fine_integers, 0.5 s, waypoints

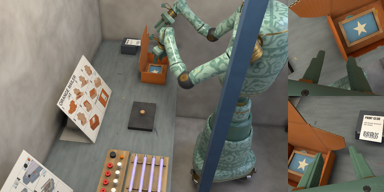R 609 -248 1038, 60 43 -68, 55 -83 -3, 47. L 512 76 1010, 26 -16 -95, -47 -88 2, 40. Base. Camera 162 1422 1968, 23 -71 -67, -95 -31 1
60865,-24819,103785,-25522,-7526,-11050,4709,51171,7594,101030,29304,-7210,4449,4043,0,0,0

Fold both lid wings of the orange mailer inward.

65907,-24653,101709,-22908,-10707,-11115,5009,59435,12115,103927,24459,-16067,4101,4043,-12,-12,3
